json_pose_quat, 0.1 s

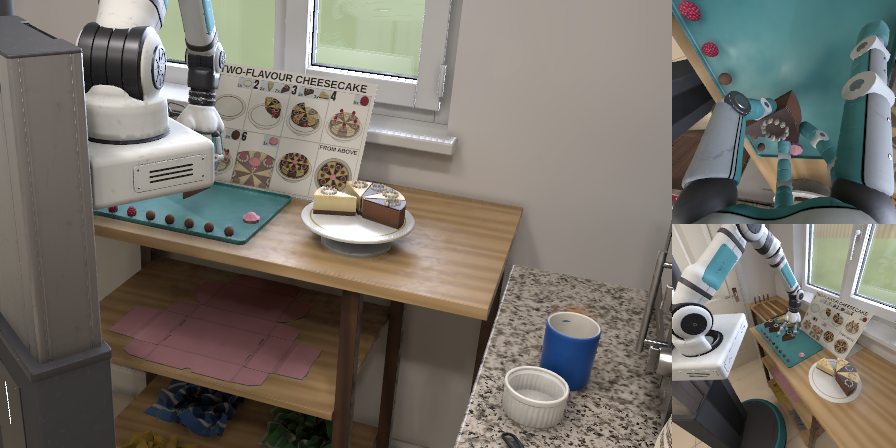R 381 354 87, -17 -13 -98, 82 -57 -7, 41, tips 0 -28 147, 105 -34 136, 17 23 147, -17 24 147, -101 -33 139. Base. Camera -438 -1146 727, 58 71 -41, 79 -61 6
{"arm": {"position": [0.381, 0.354, 0.087], "rotation": [0.017, 0.880, 0.464, -0.103], "gripper": 0.041, "thumb": [0.000, -0.028, 0.147], "index": [0.105, -0.034, 0.136], "middle": [0.017, 0.023, 0.147], "ring": [-0.017, 0.024, 0.147], "little": [-0.101, -0.033, 0.139]}, "base": [0.000, 0.000, 0.000]}

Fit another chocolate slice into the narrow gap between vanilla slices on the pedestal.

{"arm": {"position": [0.407, 0.326, 0.129], "rotation": [0.023, 0.852, 0.513, -0.103], "gripper": 0.026, "thumb": [0.000, -0.023, 0.145], "index": [0.104, -0.034, 0.136], "middle": [0.014, 0.020, 0.145], "ring": [-0.014, 0.020, 0.145], "little": [-0.098, -0.032, 0.141]}}
